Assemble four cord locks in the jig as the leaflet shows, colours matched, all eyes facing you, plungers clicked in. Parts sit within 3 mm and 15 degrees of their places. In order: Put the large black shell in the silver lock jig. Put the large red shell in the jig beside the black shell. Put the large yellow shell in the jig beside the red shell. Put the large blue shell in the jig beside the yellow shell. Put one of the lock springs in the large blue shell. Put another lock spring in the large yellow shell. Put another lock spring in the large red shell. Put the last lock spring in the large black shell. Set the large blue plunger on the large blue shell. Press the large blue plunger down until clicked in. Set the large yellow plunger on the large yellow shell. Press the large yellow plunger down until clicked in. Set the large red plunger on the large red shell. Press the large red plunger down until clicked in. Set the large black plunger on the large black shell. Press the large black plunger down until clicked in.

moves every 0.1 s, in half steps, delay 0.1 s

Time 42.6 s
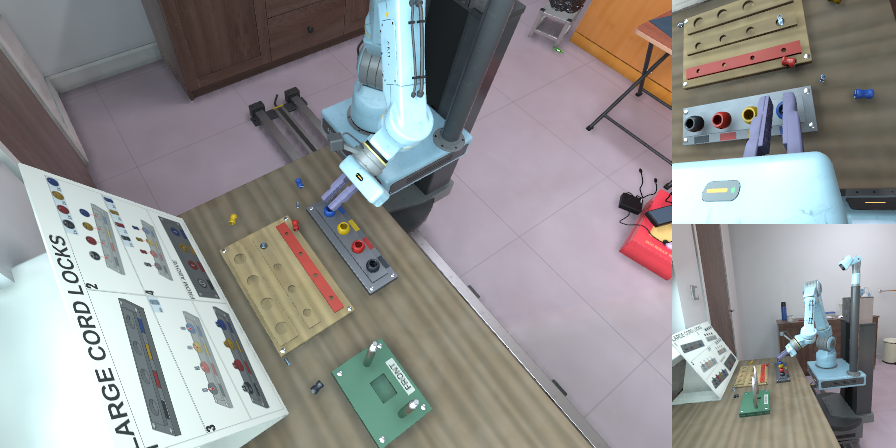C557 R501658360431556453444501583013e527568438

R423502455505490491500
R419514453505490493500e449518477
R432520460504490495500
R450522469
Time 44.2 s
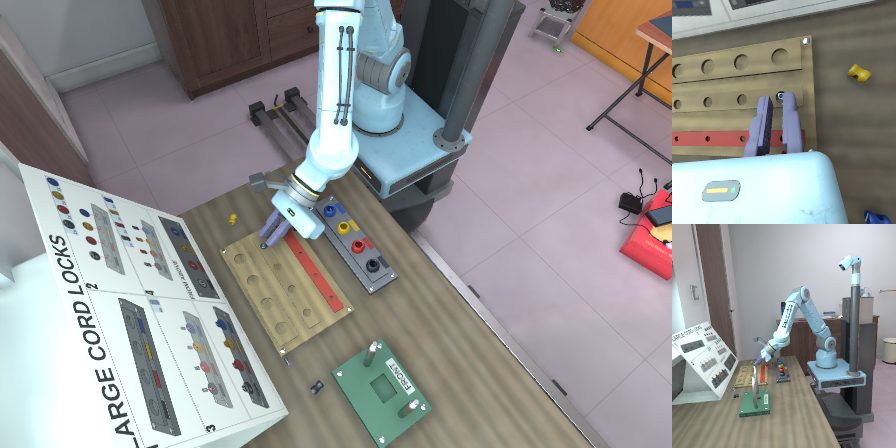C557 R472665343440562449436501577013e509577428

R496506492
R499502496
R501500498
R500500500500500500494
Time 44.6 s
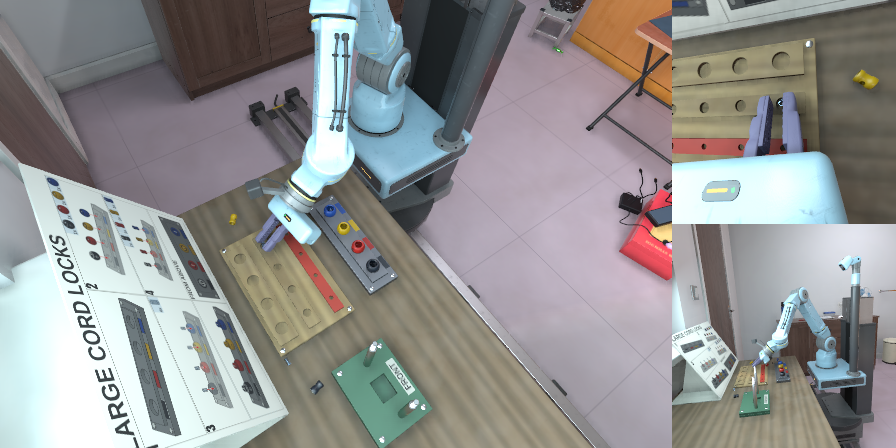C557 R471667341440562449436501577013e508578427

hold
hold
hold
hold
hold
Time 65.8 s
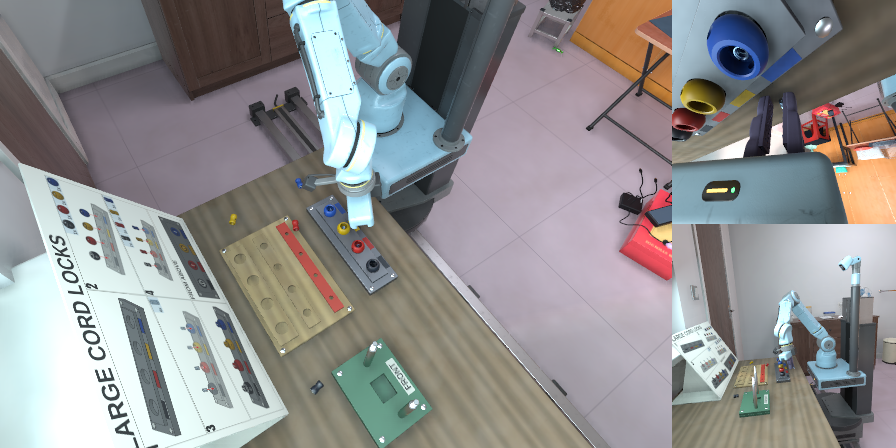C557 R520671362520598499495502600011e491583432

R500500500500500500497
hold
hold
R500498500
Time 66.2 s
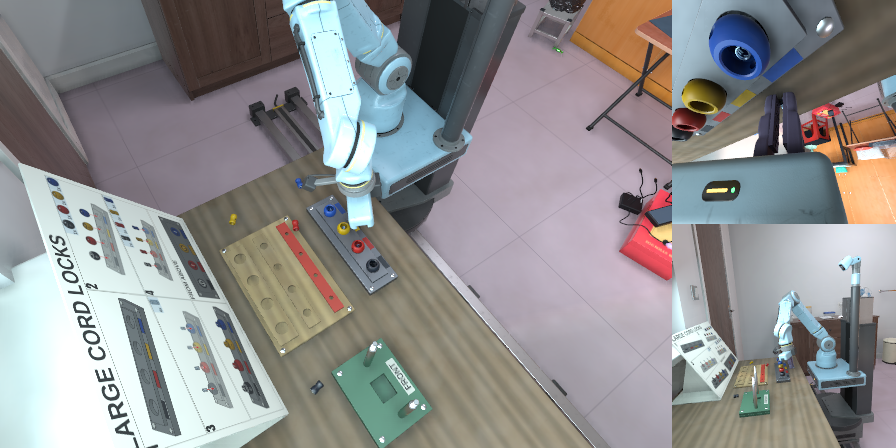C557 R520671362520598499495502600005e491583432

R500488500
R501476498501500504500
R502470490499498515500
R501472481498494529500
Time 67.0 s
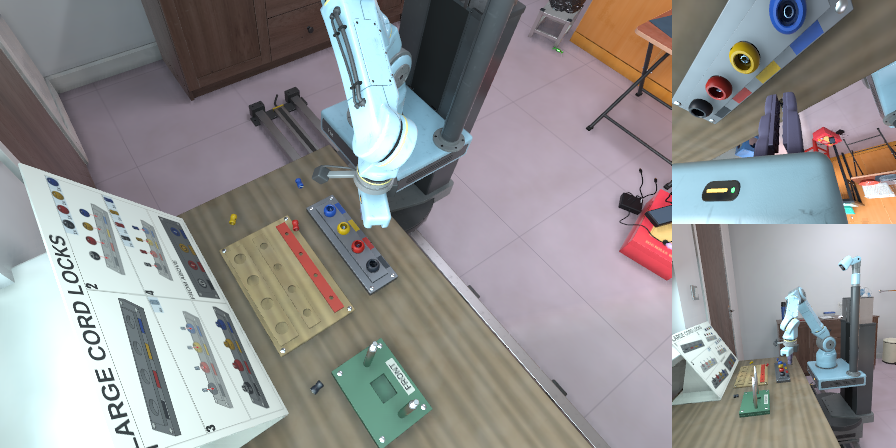C557 R520663356490599498489501599005e506578429

R502482454487486564500
R504482453485486565500
R504484453485488565500
R507488451483488564500
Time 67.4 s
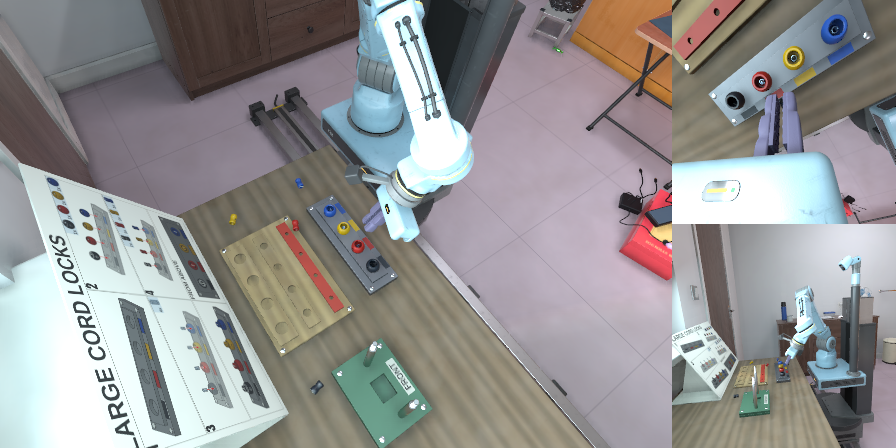C557 R521659346447584488479501598005e521578421

R508490450480486565500
R508494454479486563500
R509498458479486556500e556538450
R509506465483488547500
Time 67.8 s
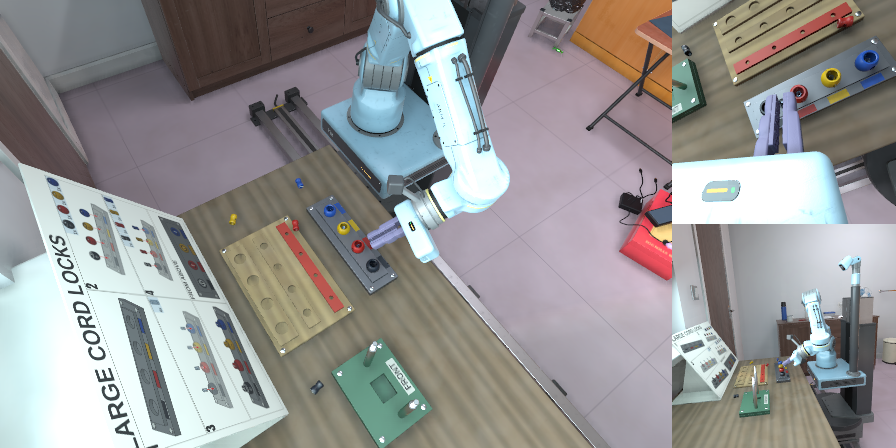C557 R522656337419553475471501596005e536584410

R507514475487492536500
R506518483492496523500
R503512492497498509500
hold
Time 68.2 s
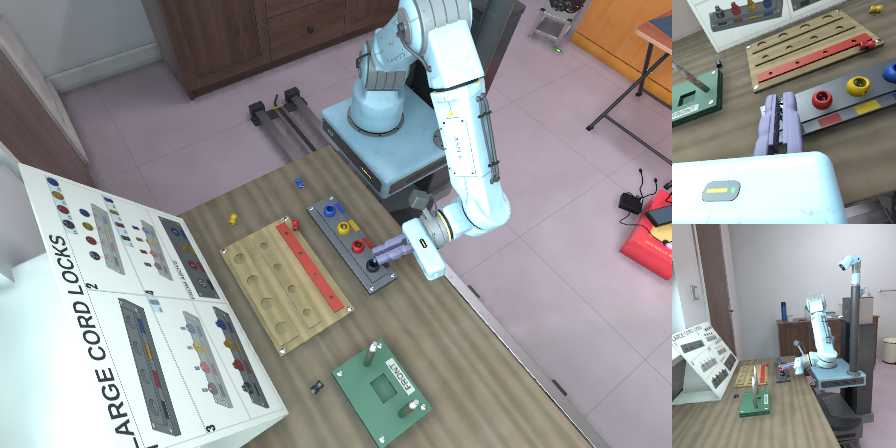C557 R523658331409523465464500593005e544590402

hold
hold
R497506501499500502500
R497514503
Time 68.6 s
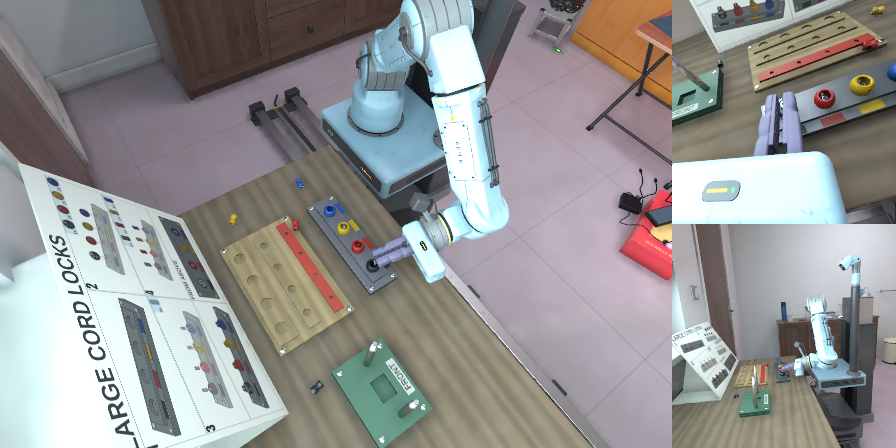C557 R523659330409521464463500593005e544591402

R497516501
R498512499
R500508500
R500504500500498500507
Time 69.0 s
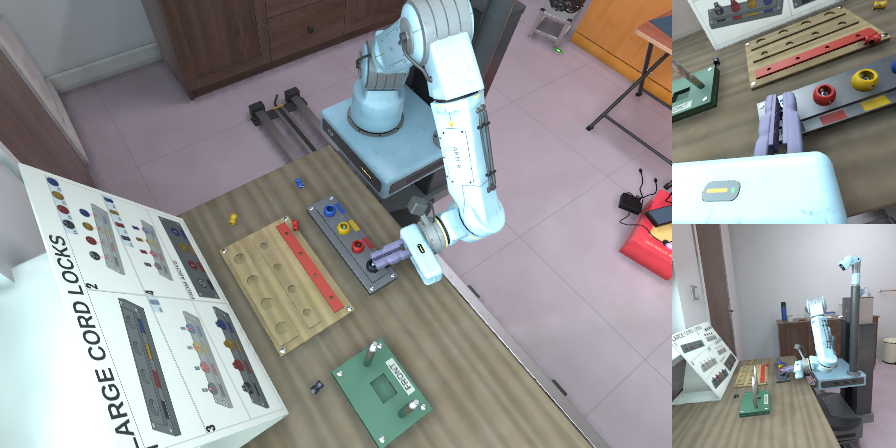C557 R523662330409520464463500593005e544592400

hold
R500500500500500500500
R500500500
hold
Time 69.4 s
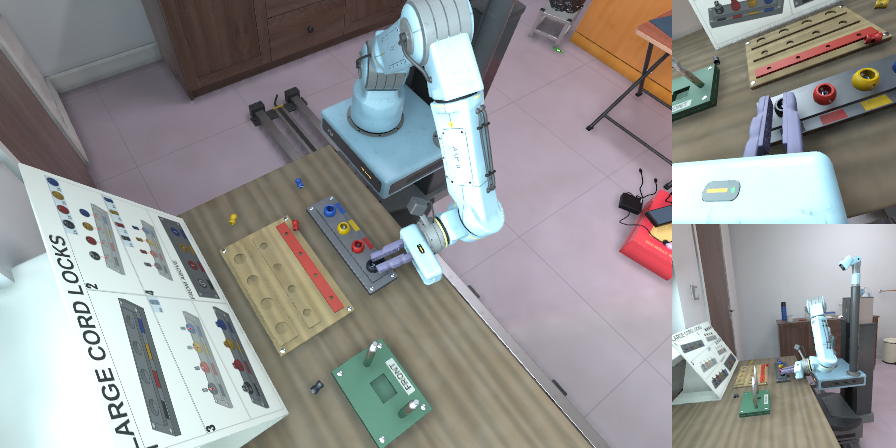C557 R523662330409520464463500593013e544593400

R499500502
R499498504
R499486504
R497476503501504498500
R495474509502516494500
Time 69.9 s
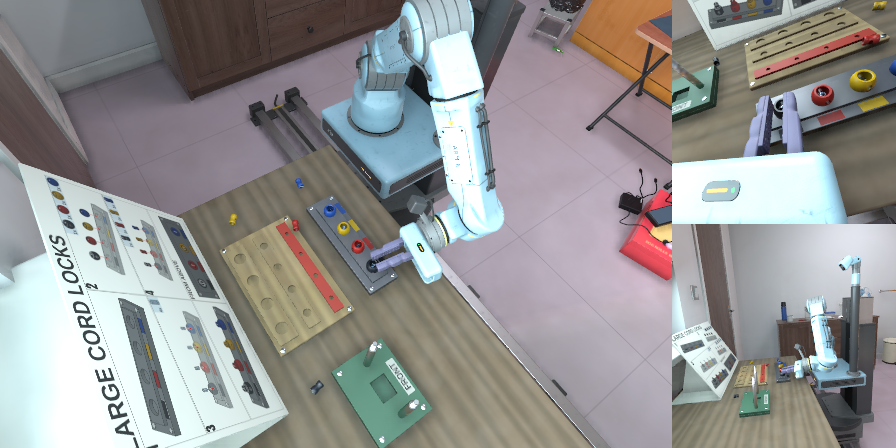C557 R523662331409520464463500593013e544592401

R491480514504530489507
R486484520504546482500
R482488525504556476500
R483492528501562473500e488518481
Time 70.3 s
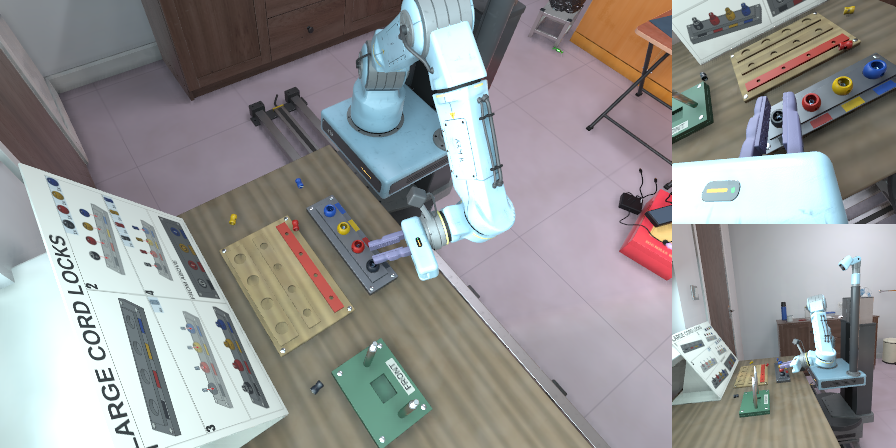C557 R521656333406526479478500598015e544591402

R485494529499562474500e484520479
R486496527497564473500e484520479
R489496526494564475500e482520481
R489498526491564478500
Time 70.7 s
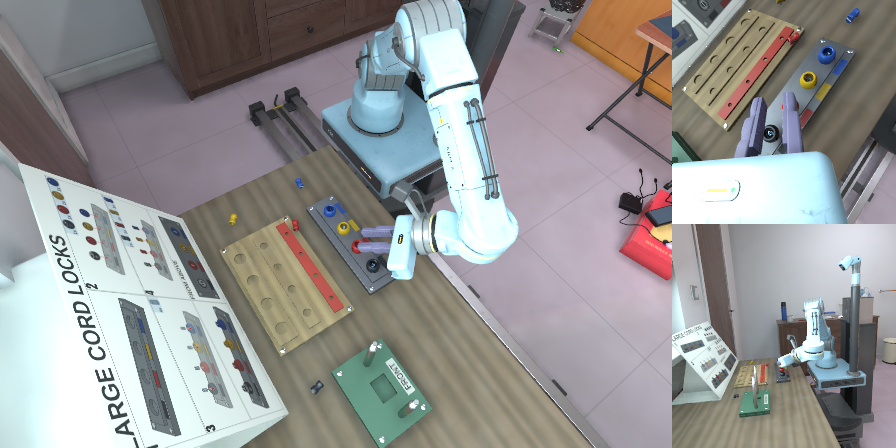C557 R517654340416547527530500595020e541595398

R489500524487564478500
R487498523484564479500
R490498522483564481500
R491500520480564484500
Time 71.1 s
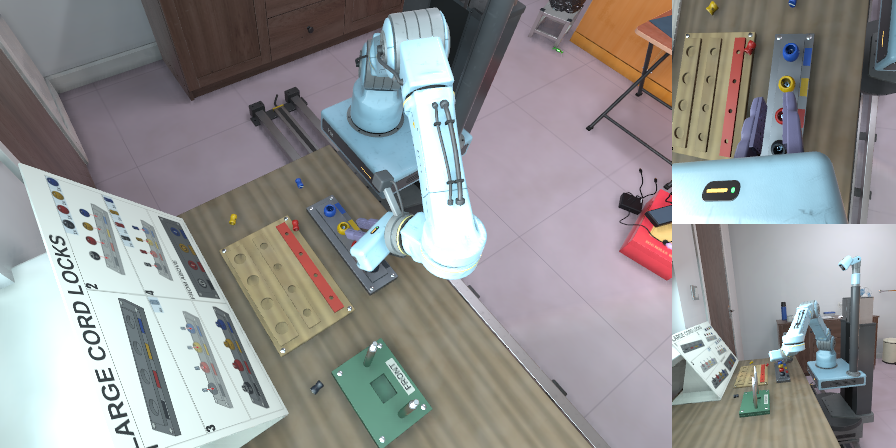C557 R515654345445563555570500571020e535598395

R491500518478564485500
R491500518476564489500e434484523
R489500517475564493500
R488500515476564496500
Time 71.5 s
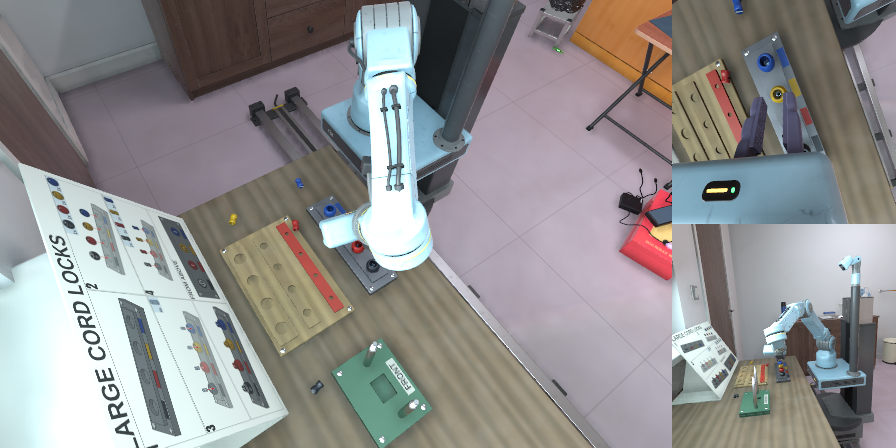C557 R514654349477575561594500535020e523596398

R489500513475562497500
R487500512474562501500
R486500514475564506500
R485502512476564508500
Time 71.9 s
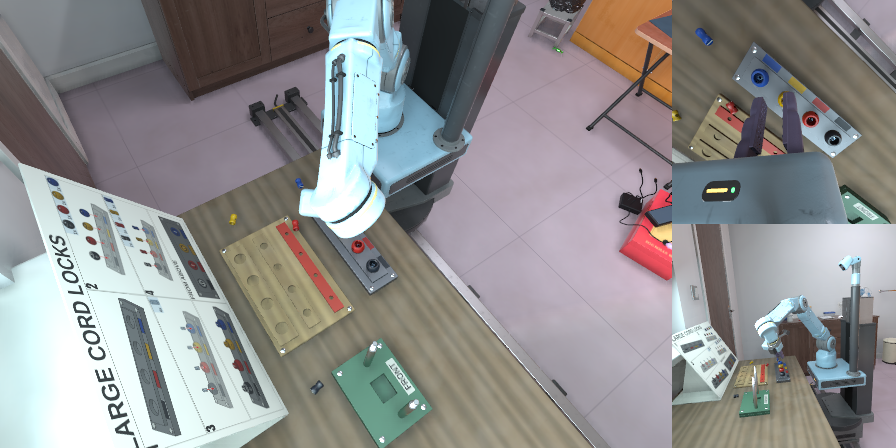C557 R511655353508588547598500483020e514589408

R485502512475564510500
R483500513477566515500
R481502512479564518500
R479502511481562518500
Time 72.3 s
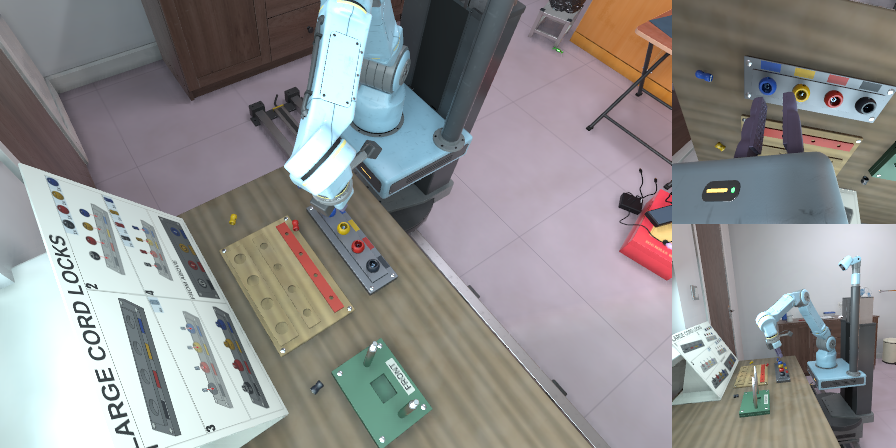C557 R507655355518596524579500438020e514580420

R478502513484564522500
R478502513487564523500
R478502513489564526500
R475502516492564527500
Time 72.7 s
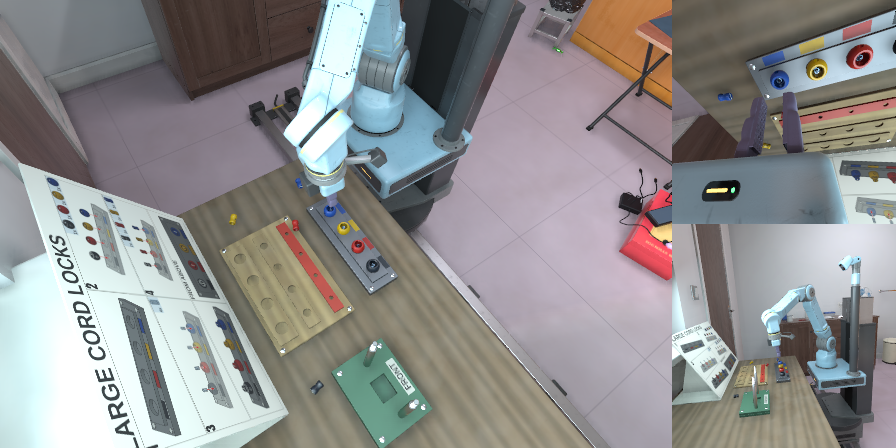C557 R503655358509599505542500409020e519574429

R477504517496564528500
R474504518499564527500
R476504519500564528500
R475504521505564527500
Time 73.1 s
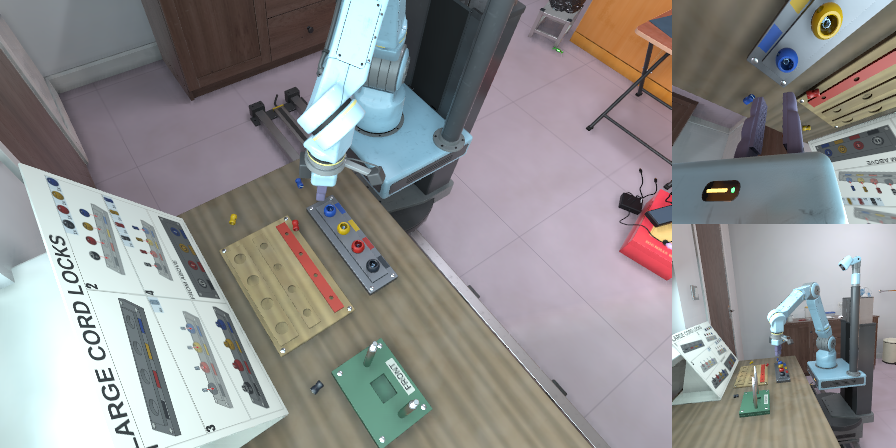C557 R498656362490599501495500400020e525571433

R477504522507562526500
R477506523510564525500
R478506524515564524500
R480508525518564521500
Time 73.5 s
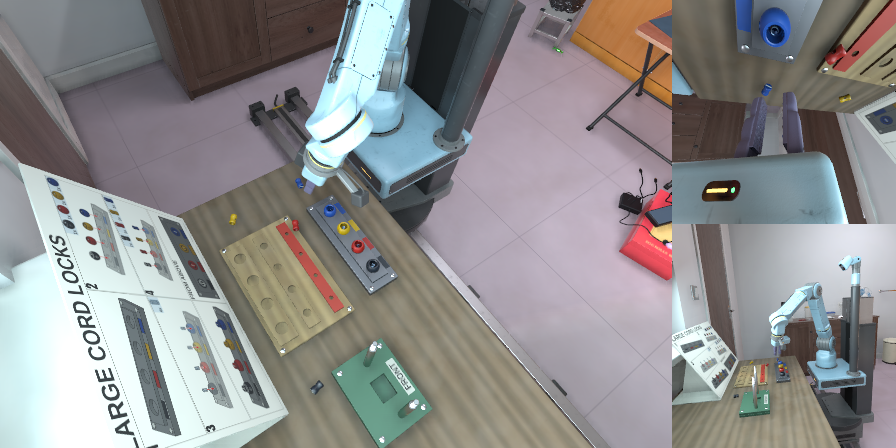C557 R493657366475596512454500411020e529572429

R480510525518562519500
R482512525517558517500
R485514522517548512500
R490516516512534507500
